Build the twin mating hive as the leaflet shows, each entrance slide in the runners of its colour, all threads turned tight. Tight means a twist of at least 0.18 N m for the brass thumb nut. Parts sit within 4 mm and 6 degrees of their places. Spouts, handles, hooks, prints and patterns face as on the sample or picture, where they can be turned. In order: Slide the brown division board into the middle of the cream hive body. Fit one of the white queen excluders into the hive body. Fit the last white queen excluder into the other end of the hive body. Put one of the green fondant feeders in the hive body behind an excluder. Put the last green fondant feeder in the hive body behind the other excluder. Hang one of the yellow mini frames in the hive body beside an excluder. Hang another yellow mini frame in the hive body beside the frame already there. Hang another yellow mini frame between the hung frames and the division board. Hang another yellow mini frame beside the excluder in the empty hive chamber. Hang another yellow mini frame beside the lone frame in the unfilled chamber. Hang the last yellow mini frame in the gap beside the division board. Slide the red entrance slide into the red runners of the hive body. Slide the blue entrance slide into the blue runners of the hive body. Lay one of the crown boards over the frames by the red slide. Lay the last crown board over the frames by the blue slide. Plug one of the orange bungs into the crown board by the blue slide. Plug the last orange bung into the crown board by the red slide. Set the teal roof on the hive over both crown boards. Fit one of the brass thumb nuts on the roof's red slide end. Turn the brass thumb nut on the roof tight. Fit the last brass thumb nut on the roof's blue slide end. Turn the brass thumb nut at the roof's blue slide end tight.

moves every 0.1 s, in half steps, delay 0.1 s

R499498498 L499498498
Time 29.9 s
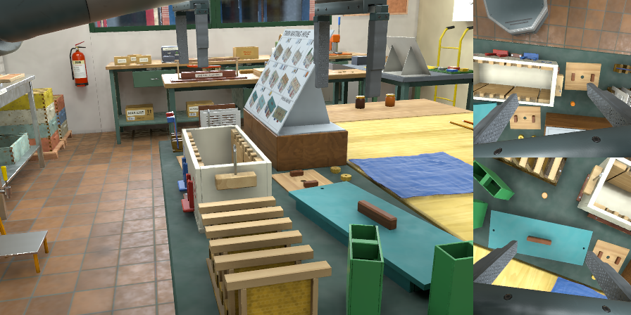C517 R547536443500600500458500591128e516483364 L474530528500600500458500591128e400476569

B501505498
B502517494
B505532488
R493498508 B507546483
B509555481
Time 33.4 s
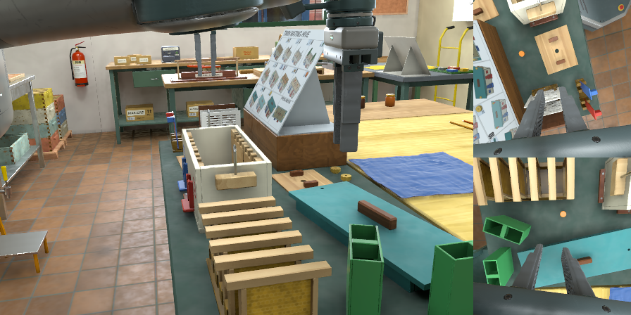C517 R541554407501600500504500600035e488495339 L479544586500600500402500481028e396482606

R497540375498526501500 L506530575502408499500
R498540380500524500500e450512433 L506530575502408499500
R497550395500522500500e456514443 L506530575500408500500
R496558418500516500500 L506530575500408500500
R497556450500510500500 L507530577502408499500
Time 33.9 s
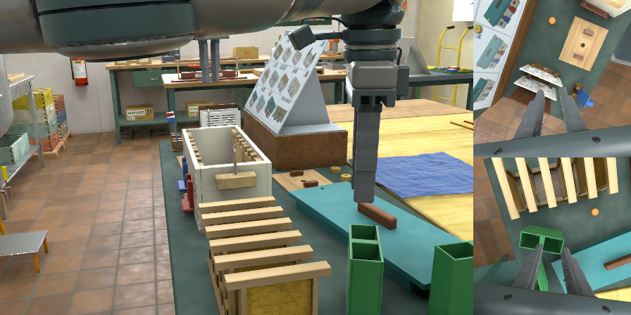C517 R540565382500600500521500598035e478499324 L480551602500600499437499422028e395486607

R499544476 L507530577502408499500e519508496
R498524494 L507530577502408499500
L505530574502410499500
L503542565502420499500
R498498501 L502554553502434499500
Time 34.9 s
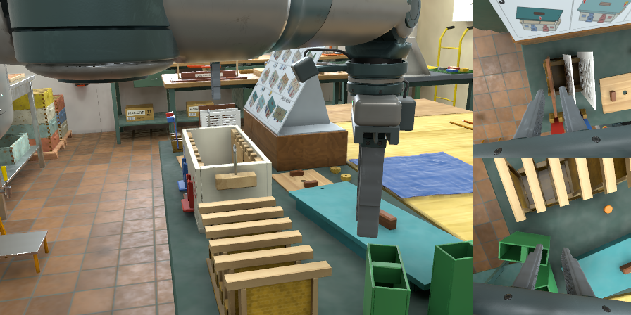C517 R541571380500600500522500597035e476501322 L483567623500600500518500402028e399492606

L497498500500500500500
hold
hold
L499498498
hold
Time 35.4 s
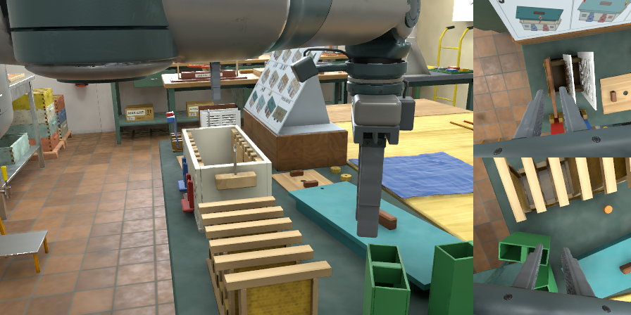C517 R541571380500600500522500597035e476501323 L483567623500600500518500402028e399492606

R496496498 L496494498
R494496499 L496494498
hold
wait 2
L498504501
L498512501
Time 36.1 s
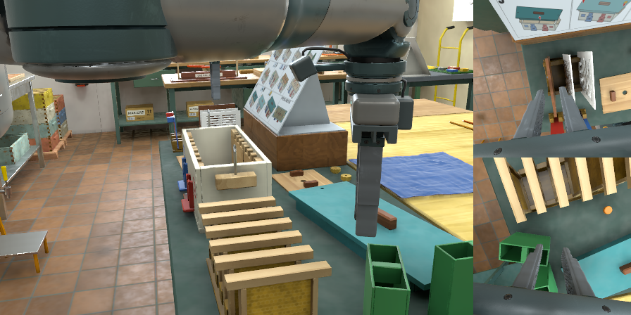C517 R540570379500600500522500597035e476501322 L483566623500600500518500402028e399492606

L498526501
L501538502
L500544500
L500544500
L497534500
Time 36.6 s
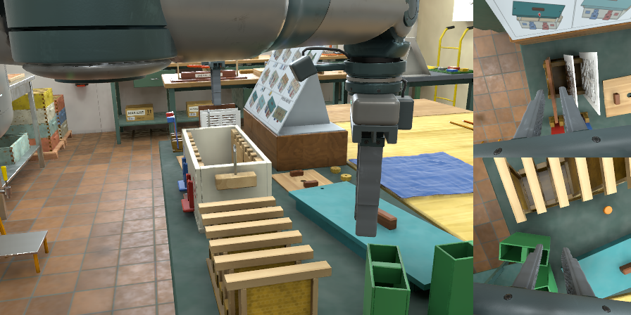C517 R540570379500600500522500597035e476501322 L483573623500600500518500402028e400496606

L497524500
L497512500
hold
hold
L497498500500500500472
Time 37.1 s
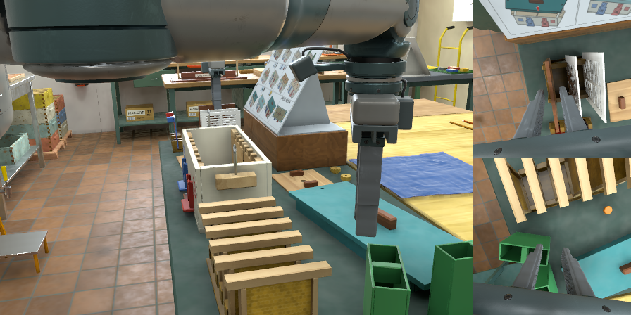C517 R540570379500600500522500597035e476501322 L483578623500600500518500402028e400498606

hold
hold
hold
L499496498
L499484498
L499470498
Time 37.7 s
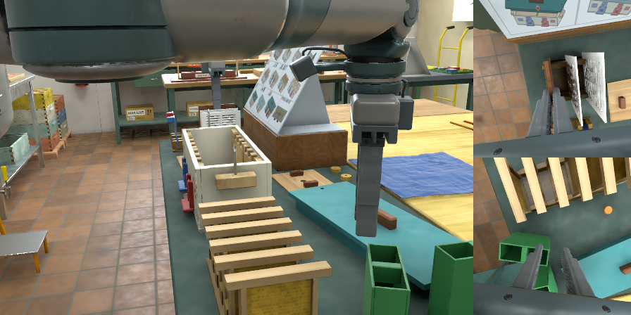C517 R540570379500600500522500597035e476501322 L483578623500600500518500402005e400497606

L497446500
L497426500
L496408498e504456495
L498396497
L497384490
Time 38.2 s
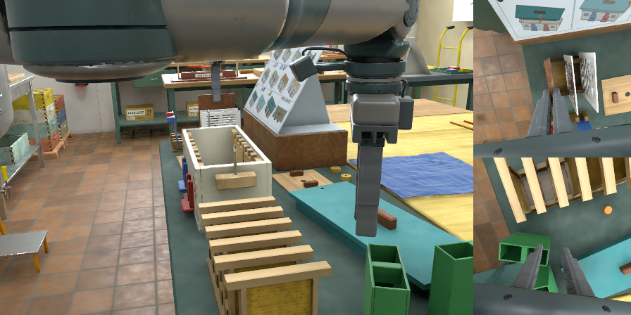C517 R540570380500600500522500597035e476501322 L483567623500600500518500402005e399493606

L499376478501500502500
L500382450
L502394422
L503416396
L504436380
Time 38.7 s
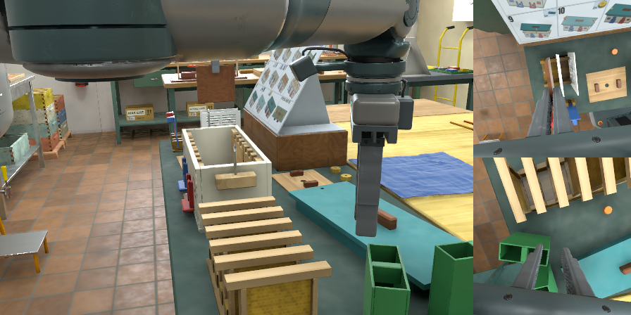C517 R540570380500600500522500597035e476501322 L484540614500600501518501402005e399479604

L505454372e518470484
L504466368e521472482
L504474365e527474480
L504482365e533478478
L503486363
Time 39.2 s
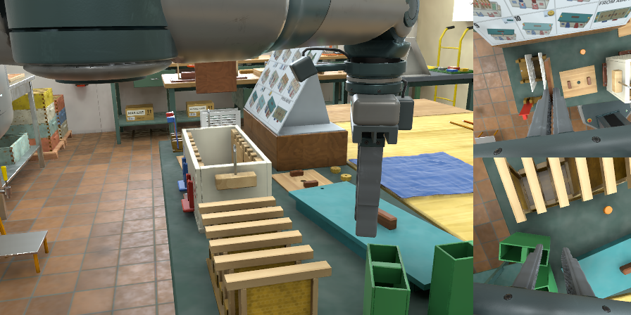C517 R540571379500600500522500597035e476501322 L485532589500600501518501402005e401474602

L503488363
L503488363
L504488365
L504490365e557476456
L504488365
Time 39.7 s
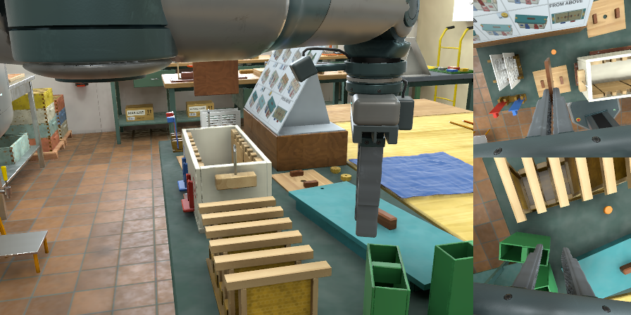C517 R540571379500600500522500597035e476501322 L486529560500600501518501402005e410470596

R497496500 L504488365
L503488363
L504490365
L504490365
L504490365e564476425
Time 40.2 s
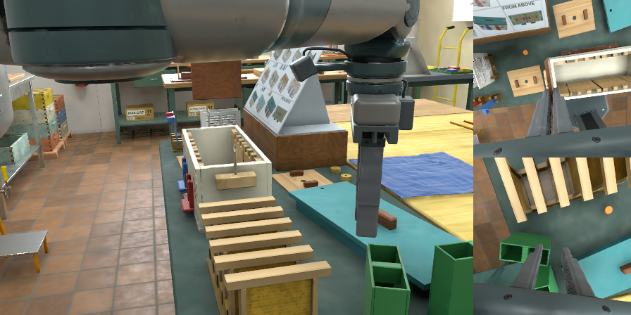C517 R540570379500600500522500597035e476501322 L488527527499600501518501402005e425463581

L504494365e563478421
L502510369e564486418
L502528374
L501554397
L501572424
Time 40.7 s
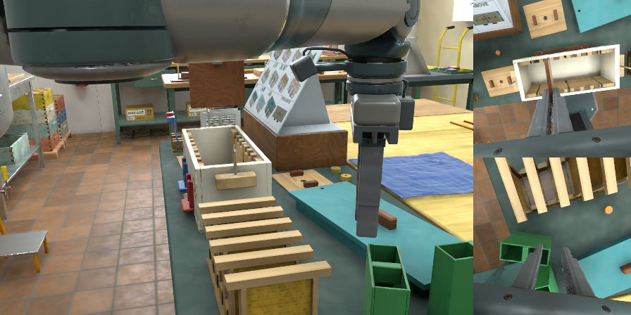C517 R540570379500600500522500597035e476501322 L489529498499600501518501402005e439460564

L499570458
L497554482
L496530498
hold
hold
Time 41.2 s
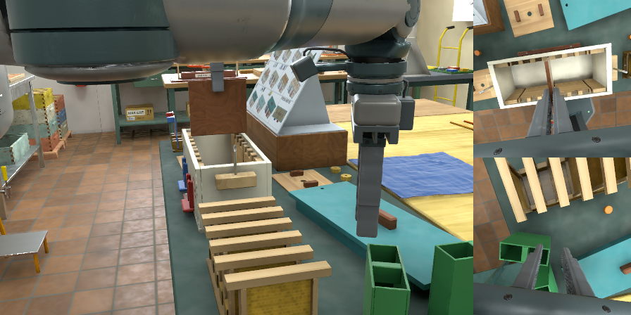C517 R540570379500600500522500597035e476501322 L490542491499600500518500402005e443466561

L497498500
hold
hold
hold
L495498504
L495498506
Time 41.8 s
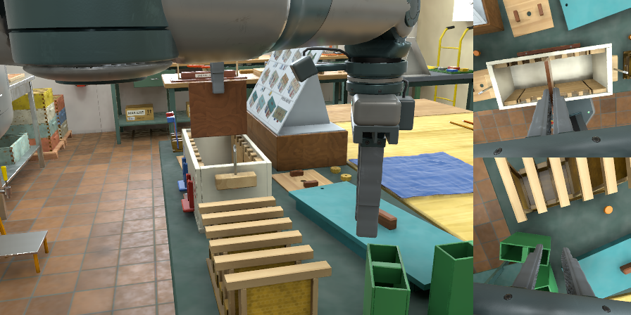C517 R540570379500600500522500597035e476501322 L490542490499600500518500402005e443466561

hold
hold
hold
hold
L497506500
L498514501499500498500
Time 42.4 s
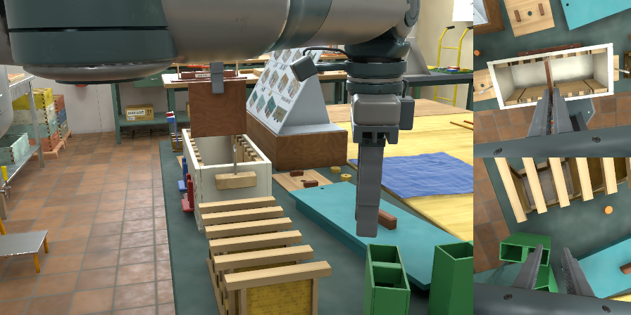C517 R540570379500600500522500597035e476501322 L489542491500600500518500402005e443466562

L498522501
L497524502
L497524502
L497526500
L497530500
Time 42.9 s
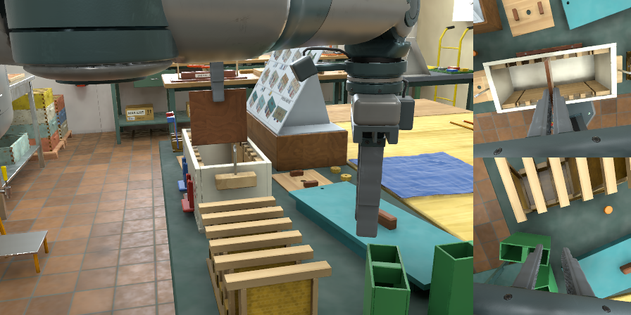C517 R540570379500600500522500597035e476501322 L490547491500600500518500402005e444469562

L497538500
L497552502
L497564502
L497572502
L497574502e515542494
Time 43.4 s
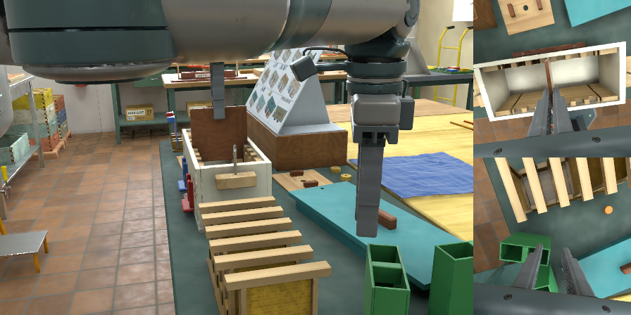C517 R540570379500600500522500597035e476501322 L490558491500600500518500402005e445474563

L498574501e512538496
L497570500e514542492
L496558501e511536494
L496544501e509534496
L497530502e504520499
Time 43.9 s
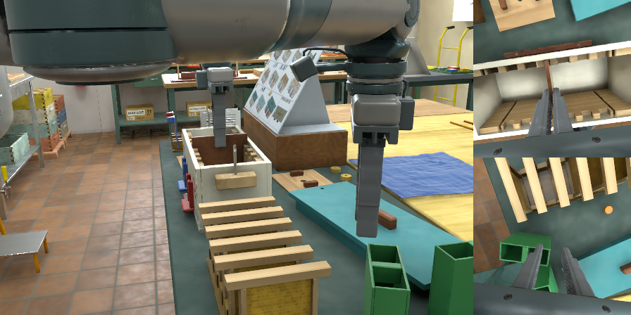C517 R540571379500600500522500597035e476501322 L490574491500600500518500402005e448483562

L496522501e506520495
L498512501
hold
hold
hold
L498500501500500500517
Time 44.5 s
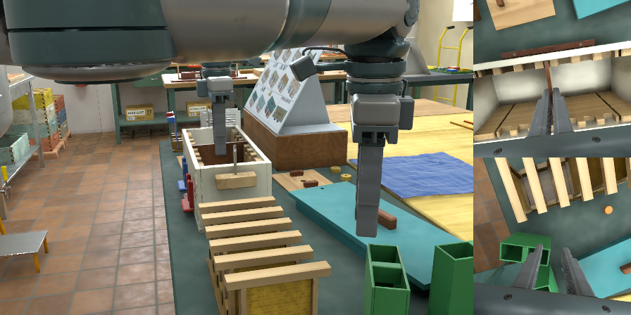C517 R540570379500600500522500597035e476501322 L490577491500600500518500402005e448486562

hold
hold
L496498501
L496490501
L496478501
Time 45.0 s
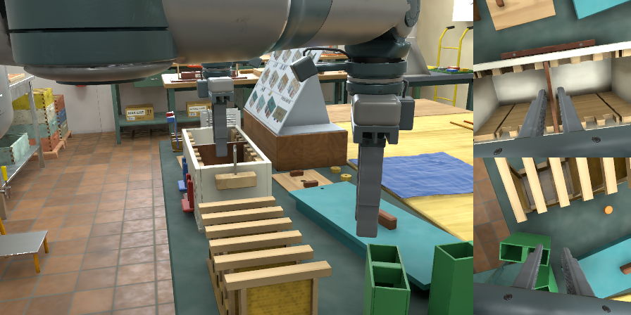C517 R540570379500600500522500597035e476501322 L490577491500600500518500402022e448486562

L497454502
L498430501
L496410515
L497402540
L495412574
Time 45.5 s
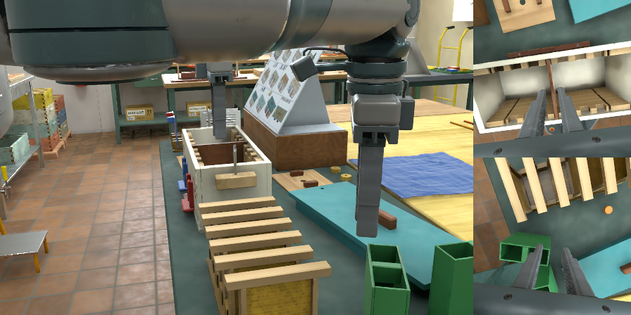C517 R540571379500600500522500597035e476501322 L490565492500600500518500402022e447480563

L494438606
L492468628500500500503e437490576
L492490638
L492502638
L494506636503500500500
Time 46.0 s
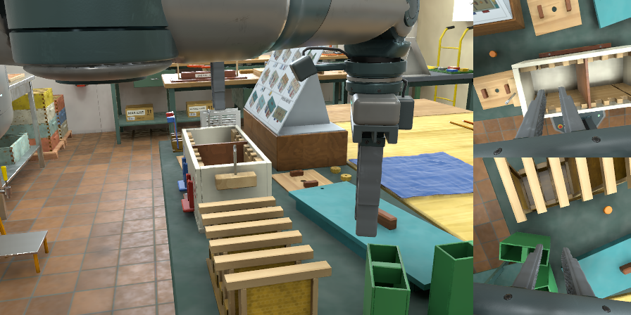C517 R540570379500600500522500597035e476501322 L489555516500600500518500402025e434474577

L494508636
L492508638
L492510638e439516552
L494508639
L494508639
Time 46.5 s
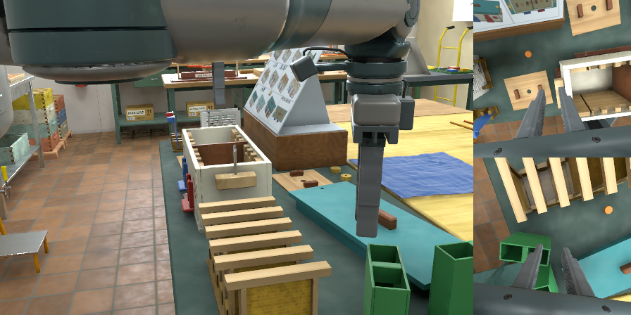C517 R540570379500600500522500597035e476501322 L488557548500600501518501402025e417479594

L494508639
L492510638503500500500
L492508638
L494508636
L494510636e473516517
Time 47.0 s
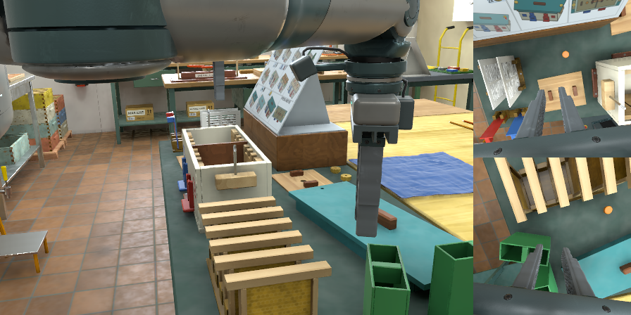C517 R540570379500600500522500597035e476501322 L487559578500600501518501402025e406483602

L494518629e478518514
L493530618e487518510
L494540589e495524506
L496542552
L498534521503500500500
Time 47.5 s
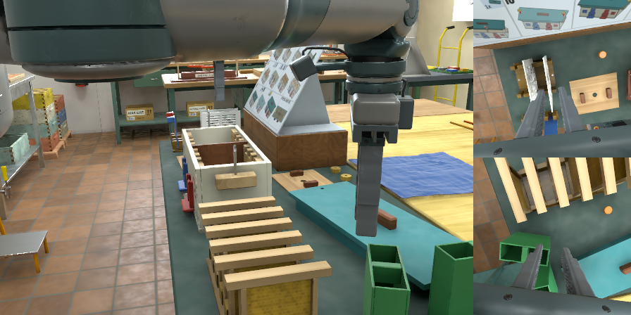C517 R540570379500600500522500597035e476501322 L487566601499600501518501402025e402488604

hold
hold
hold
hold
hold
hold
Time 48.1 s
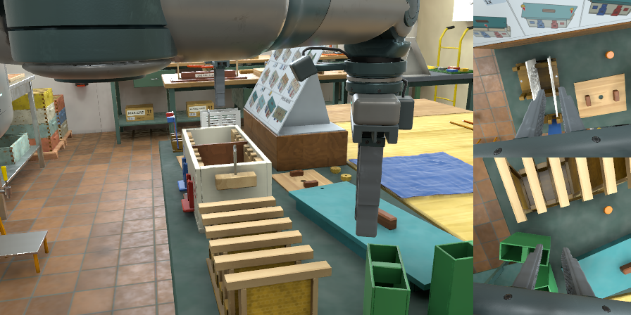C517 R540570379500600500522500597035e476501322 L487568601499600502518502402025e402489604

hold
L499498498
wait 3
L499508498
L499520498499500498500
L499536498
L497546500
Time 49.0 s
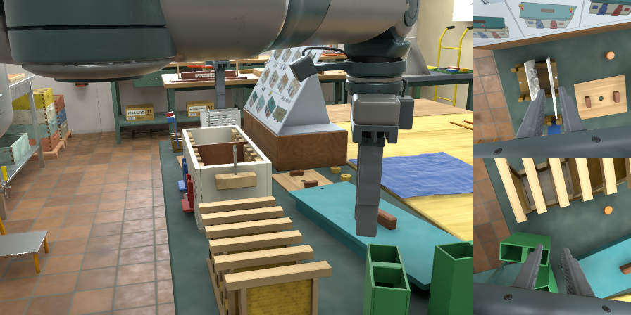C517 R540570379500600500522500597035e476501322 L487571601500600502518502402025e403490604

L497544500
L497536500
L497520500
hold
hold
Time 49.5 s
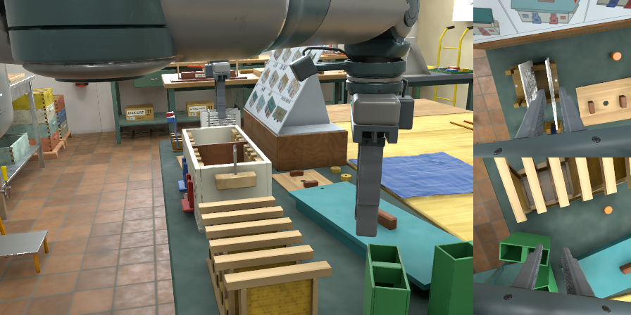C517 R540570379500600500522500597035e476501322 L487578601500600502518502402025e403493604

hold
L498498501500500500475
hold
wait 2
L499492498
L499480498
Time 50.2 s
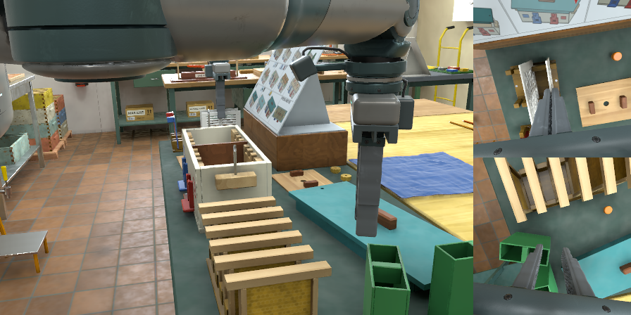C517 R540570379500600500522500597035e476501322 L487578601500600502518502402002e403493604

L499460498
L497438500
L497418500
L497406500
L496394498
